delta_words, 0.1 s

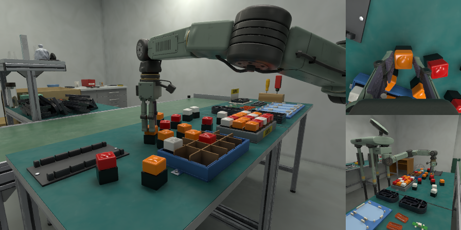R -74 175 660, 0 100 0, 25 0 97, 42. Base. Camera 241, 0 21 98, 100 0 0

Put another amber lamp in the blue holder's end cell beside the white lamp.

R right 0 tipaway 0 close 40 B500500500
